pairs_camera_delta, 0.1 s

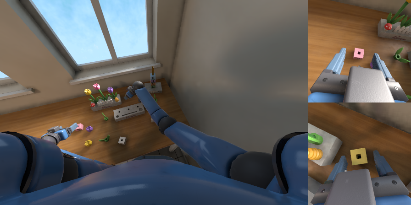R -212 -64 866, -48 17 86, 58 -68 45, 72. L -520 151 621, -21 -21 95, 96 -24 15, 72. Base. Head 0 56. Camera 1492, 0 -56 -83

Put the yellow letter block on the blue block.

R: position x=-3 y=+2 z=+5 rotation rx=+0.1 ry=+0.0 rz=+0.0 | L: position x=+0 y=+0 z=+0 | base forward=+0 left=+0 turn_left=+0.0
